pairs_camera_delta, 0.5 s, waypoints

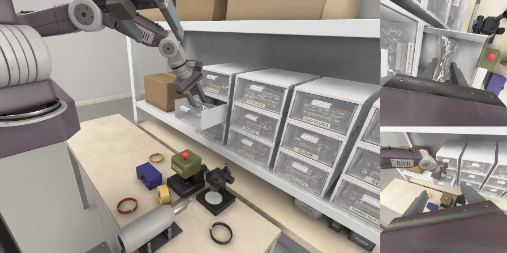R -71 -202 435, 29 19 94, 95 9 -31, 90. L 41 -90 816, 42 69 59, -67 67 -32, 38. Camera 628, 3 -90 -44

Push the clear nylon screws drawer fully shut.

R: position x=+89 y=-7 z=+74 rotation rx=+6.1 ry=+1.0 rz=+7.3 grip=-64 | L: position x=-22 y=-36 z=-44 rotation rx=-7.2 ry=+5.7 rz=-5.5
